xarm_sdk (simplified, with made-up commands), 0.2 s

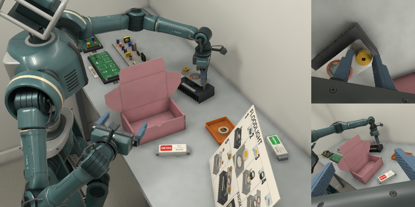R 349 -296 393, 23 97 -12, 96 -25 -12, 110. L 580 336 106, 1 -2 -100, -13 -99 2, 35. Base. Camera 584 -1323 1267, -11 78 -61, 99 8 -7
right.set_servo_cartesian([348.5, -295.6, 393.2, -134.5, -80.2, 30.5])
right.set_gripper_position(850)
left.set_servo_cartesian([579.9, 336.1, 105.9, 178.8, -0.7, -7.6])
left.set_gripper_position(272)
base.move(0.0, 0.0, 0.0)

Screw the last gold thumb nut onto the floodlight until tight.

left.set_servo_cartesian([580.0, 336.0, 105.9, 178.9, 0.2, 20.9])
base.move(0.0, -0.2, 0.0)
